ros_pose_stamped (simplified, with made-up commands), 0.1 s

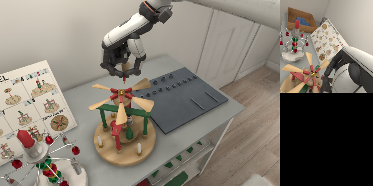R 594 211 293, -13 5 -99, 62 78 -4, 0, tips 25 54 155, 26 77 157, 9 64 89, -15 61 79, -32 59 72. Base. Camera 188 417 644, 61 -40 -68, -55 -84 1
pose: {position: {x: 0.5937, y: 0.2111, z: 0.2928}, orientation: {x: -0.331, y: -0.941, z: -0.002, w: 0.071}}
gripper: {position: 0.0000}
thumb: {thumb_x: 0.0248, thumb_y: 0.0536, thumb_z: 0.1548}
index: {index_x: 0.0262, index_y: 0.0769, index_z: 0.1569}
middle: {middle_x: 0.0094, middle_y: 0.0638, middle_z: 0.0894}
ring: {ring_x: -0.0148, ring_y: 0.0614, ring_z: 0.0794}
little: {little_x: -0.0316, little_y: 0.0593, little_z: 0.0722}
base: {forward: 0.0000, left: 0.0000, turn_left: 0.000}

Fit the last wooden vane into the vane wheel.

pose: {position: {x: 0.5908, y: 0.2229, z: 0.2816}, orientation: {x: -0.290, y: -0.954, z: 0.000, w: 0.076}}
thumb: {thumb_x: 0.0259, thumb_y: 0.0635, thumb_z: 0.1499}
index: {index_x: 0.0281, index_y: 0.0683, index_z: 0.1529}
middle: {middle_x: 0.0094, middle_y: 0.0636, middle_z: 0.0900}
ring: {ring_x: -0.0146, ring_y: 0.0612, ring_z: 0.0796}
little: {little_x: -0.0309, little_y: 0.0590, little_z: 0.0730}
